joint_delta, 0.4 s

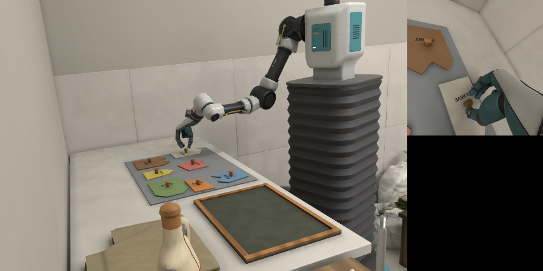R joints 17 15 74 -20 -77 69, 481 -445 50, 0 0 -100, 34 -94 0, 22, tips 15 28 124, 24 64 126, 6 65 126, -10 40 66, -21 39 59. Torso joints 434. Base. Camera 1387 809 483, -61 -75 -25, -76 64 -8

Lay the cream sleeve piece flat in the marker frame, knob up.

R500494462490536516486t500506500i500490500m500493500r500500499l500500501
